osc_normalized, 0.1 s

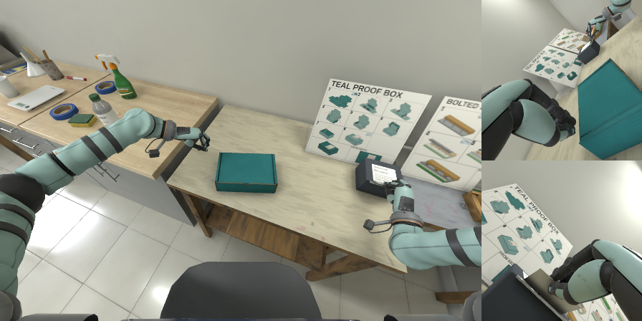R 390 -478 100, 76 -30 -57, 54 -21 82, 0, tips 13 35 104, 20 42 106, 4 44 104. L 513 125 143, 8 -38 -92, -20 90 -39, 0, tips 12 -33 104, 18 -40 105, 4 -41 104. Base. Head 0 48. Camera 103 0 592, 62 0 -78, 0 -100 0

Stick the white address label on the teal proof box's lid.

[0.027, -0.012, 0.060, 0.000, 0.000, 0.000, 1.00, 0.000, 0.000, 0.000, 0.000, 0.000, 0.000, 0.000, 0.000, 0.000, 0.000, 0.000, 0.000, 0.000, 0.000, 0.000, 1.00, 0.000, 0.000, 0.000, 0.000, 0.000, 0.000, 0.000, 0.000, 0.000, 0.000, 0.000, 0.000, 0.000, 0.000]
